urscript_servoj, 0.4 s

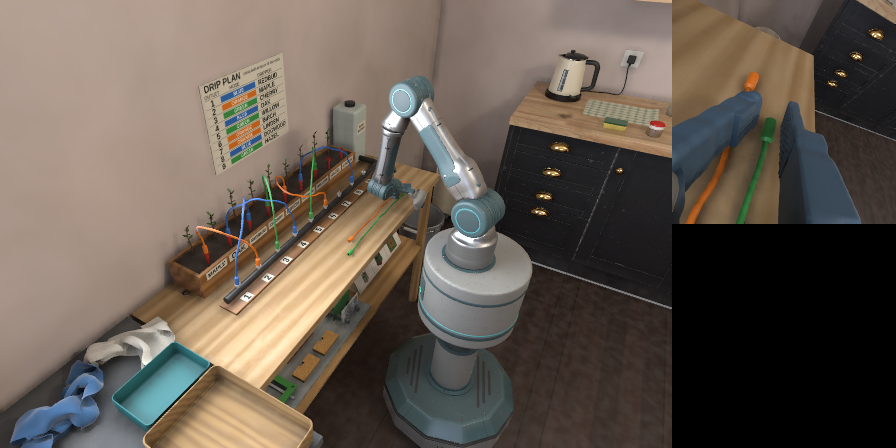R joints 29 38 133 -94 63 -17, 282 -392 37, -32 -83 -45, -95 30 12, 24. Torso joints 92. Base. Camera 170 1177 1001, 21 -78 -60, -97 -25 -1
servoj([0.5076, 0.6649, 2.3234, -1.6344, 1.0910, -0.3015])
rq_move(187)
set_torso([0.092])
set_base([0.000, 0.000, 0.0000])

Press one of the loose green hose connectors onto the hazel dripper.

servoj([0.5084, 0.7134, 2.3120, -1.6458, 1.0977, -0.2506])
rq_move(204)
